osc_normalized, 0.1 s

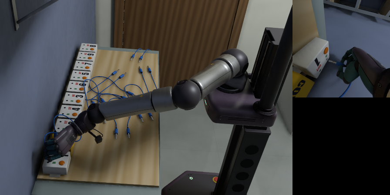R 764 347 113, 90 1 -44, -1 100 0, 2, tips 18 34 106, 18 57 108, 7 45 63, -10 43 56, -22 42 51. Base. Camera 439 1262 1111, -2 -79 -61, -100 -3 7

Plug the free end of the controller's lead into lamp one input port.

[0.000, -0.001, -0.013, 0.028, -0.010, 0.001, 1.00, 0.000, 0.000, 0.000, 0.000, 0.000, 0.000, 0.000, 0.000, 0.000, 0.000, 0.000, 0.000, 0.000, 0.000, 0.000, 0.000, 0.000, 0.000]
